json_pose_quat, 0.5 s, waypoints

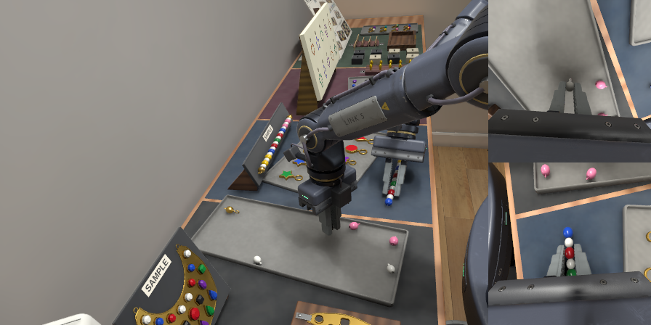R 350 -46 856, -2 57 -82, 100 4 0, 15. L 423 153 890, -4 -1 -100, -41 -91 3, 12. Base. Camera 205 719 1440, 49 -69 -53, -85 -50 -14
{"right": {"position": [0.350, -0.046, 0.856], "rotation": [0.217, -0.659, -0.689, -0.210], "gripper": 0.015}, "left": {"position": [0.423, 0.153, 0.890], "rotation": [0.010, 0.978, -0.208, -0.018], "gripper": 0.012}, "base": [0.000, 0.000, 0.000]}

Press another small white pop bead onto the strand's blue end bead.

{"right": {"rotation": [0.216, -0.659, -0.689, -0.210], "gripper": 0.000}, "left": {"position": [0.370, 0.074, 0.890], "rotation": [0.005, 0.832, -0.554, -0.004], "gripper": 0.000}}
